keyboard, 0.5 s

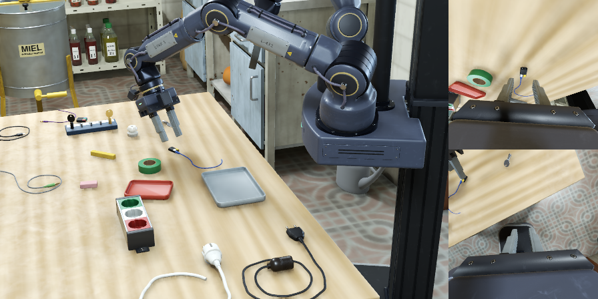R 72 605 1930, -24 97 1, 9 1 100, 24. L -162 739 1723, 35 87 -35, 70 0 71, 40. Base. Camera 787, -1 42 91, 100 2 0

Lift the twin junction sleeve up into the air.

L> d5 f23 s5 k1 e1
